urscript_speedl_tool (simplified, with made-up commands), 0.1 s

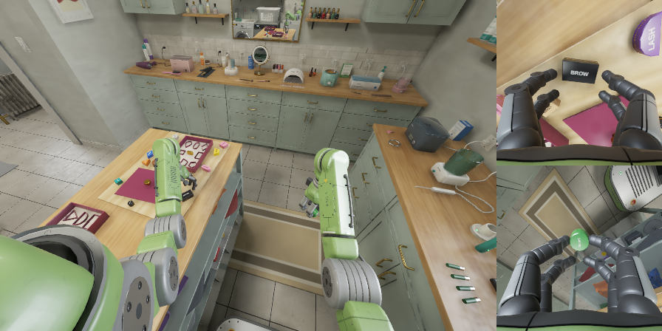R 249 635 395, 1 100 0, -79 0 -61, 25, tips 18 -20 146, 18 21 146, -18 14 145, -18 -14 145. L -302 693 525, 0 100 0, -74 0 -68, 66, tips 19 41 146, 18 -41 146, -18 -41 146, -18 42 146. Base. Head 15 45. Camera 737, 0 71 70, 100 0 0

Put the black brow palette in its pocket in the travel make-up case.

right: speedl(in_tool([0.000, 0.000, 0.000, 0.00, 0.00, 0.00]), a=5)
right: rq_move(234)
right: set_thumb([0.000, 0.000, 0.000])
right: set_index([0.000, 0.000, 0.000])
right: set_middle([0.000, 0.000, 0.000])
right: set_ring([0.000, 0.000, 0.000])
left: speedl(in_tool([0.001, 0.000, 0.023, 0.00, 0.00, 0.00]), a=5)
left: rq_move(119)
left: set_thumb([0.000, 0.000, 0.000])
left: set_index([0.000, 0.000, 0.000])
left: set_middle([0.000, 0.000, 0.000])
left: set_ring([0.000, 0.000, 0.000])
set_base([0.000, 0.000, 0.00])
set_head([0.00, 0.00])
